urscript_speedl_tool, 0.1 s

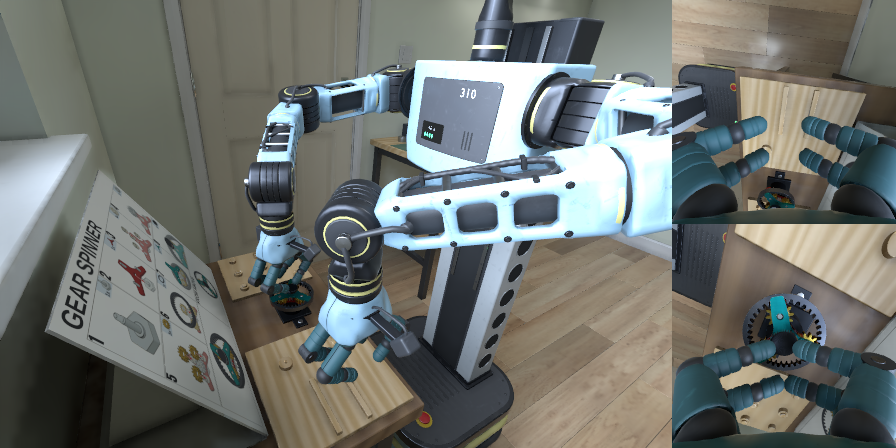R -90 401 502, 4 100 2, -58 4 -81, 14, tips 19 -15 110, 19 15 109, -19 8 105, -19 -8 105. L 38 362 296, 7 100 5, -81 8 -58, 29, tips 19 23 109, 19 -22 109, -19 -22 109, -19 23 109. Base. Camera 449, 1 46 89, 100 -3 0

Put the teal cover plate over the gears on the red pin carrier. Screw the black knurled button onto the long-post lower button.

speedl(in_tool([0.001, -0.042, 0.002, -0.04, 0.08, 2.06]), a=5) # right
rq_move(255) # right
set_thumb([0.000, 0.003, -0.018]) # right
set_index([0.000, 0.000, 0.000]) # right
set_middle([0.000, 0.000, 0.000]) # right
set_ring([0.000, 0.000, 0.000]) # right
speedl(in_tool([0.000, 0.000, 0.000, 0.00, 0.00, 0.00]), a=5) # left
rq_move(189) # left
set_thumb([0.000, 0.000, 0.000]) # left
set_index([0.000, 0.000, 0.000]) # left
set_middle([0.000, 0.000, 0.000]) # left
set_ring([0.000, 0.000, 0.000]) # left
set_base([0.000, 0.000, 0.00])
